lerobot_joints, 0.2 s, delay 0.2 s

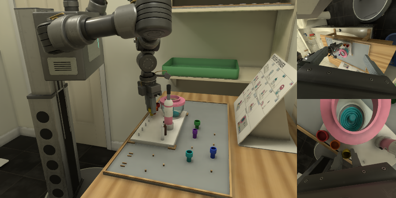R joints 102 27 -115 133 -67 -10 -21, 400 -178 64, 8 5 -100, 56 -83 0, 25. L joints 160 -17 146 140 71 34 157, 340 136 331, -6 -60 -80, 51 67 -53, 110. Torso joints 690. Base. Camera 420 -1072 440, -3 94 -35, 100 3 -2
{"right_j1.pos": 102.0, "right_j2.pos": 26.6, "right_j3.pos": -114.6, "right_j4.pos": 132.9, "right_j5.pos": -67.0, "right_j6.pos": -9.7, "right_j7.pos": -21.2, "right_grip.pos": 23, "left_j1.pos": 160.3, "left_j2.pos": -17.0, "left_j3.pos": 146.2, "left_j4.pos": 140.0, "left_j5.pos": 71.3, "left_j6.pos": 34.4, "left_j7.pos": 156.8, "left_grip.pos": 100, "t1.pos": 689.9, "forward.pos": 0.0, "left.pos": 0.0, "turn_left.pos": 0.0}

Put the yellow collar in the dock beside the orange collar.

{"right_j1.pos": 102.3, "right_j2.pos": 26.4, "right_j3.pos": -115.6, "right_j4.pos": 132.6, "right_j5.pos": -66.1, "right_j6.pos": -9.7, "right_j7.pos": -21.6, "right_grip.pos": 17, "left_j1.pos": 160.4, "left_j2.pos": -17.1, "left_j3.pos": 146.2, "left_j4.pos": 140.0, "left_j5.pos": 71.3, "left_j6.pos": 34.4, "left_j7.pos": 156.8, "left_grip.pos": 100, "t1.pos": 689.5, "forward.pos": 0.0, "left.pos": 0.0, "turn_left.pos": 0.0}
